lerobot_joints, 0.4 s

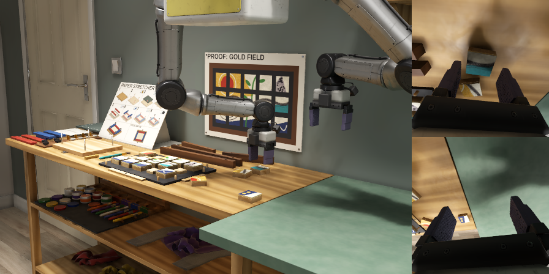R joints 22 44 -65 126 38 -93 70, 290 -171 218, 0 0 -100, 0 -100 0, 94. L joints 2 14 -39 90 12 -83 31, 336 117 53, 0 1 -100, -13 -99 -1, 62. Torso joints 683. Base. Camera -960 -847 446, 71 68 -19, 69 -72 0
{"right_j1.pos": 21.9, "right_j2.pos": 43.6, "right_j3.pos": -65.1, "right_j4.pos": 126.5, "right_j5.pos": 37.6, "right_j6.pos": -93.3, "right_j7.pos": 70.1, "right_grip.pos": 100, "left_j1.pos": 2.4, "left_j2.pos": 14.1, "left_j3.pos": -38.9, "left_j4.pos": 90.1, "left_j5.pos": 12.2, "left_j6.pos": -83.5, "left_j7.pos": 30.5, "left_grip.pos": 66, "t1.pos": 683.1, "forward.pos": 0.0, "left.pos": 0.0, "turn_left.pos": 0.0}

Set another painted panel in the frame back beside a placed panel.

{"right_j1.pos": 21.9, "right_j2.pos": 43.6, "right_j3.pos": -65.1, "right_j4.pos": 126.5, "right_j5.pos": 37.6, "right_j6.pos": -93.3, "right_j7.pos": 70.1, "right_grip.pos": 100, "left_j1.pos": 2.6, "left_j2.pos": 13.5, "left_j3.pos": -39.0, "left_j4.pos": 86.8, "left_j5.pos": 11.9, "left_j6.pos": -80.6, "left_j7.pos": 30.0, "left_grip.pos": 66, "t1.pos": 683.0, "forward.pos": 0.0, "left.pos": 0.1, "turn_left.pos": 0.0}
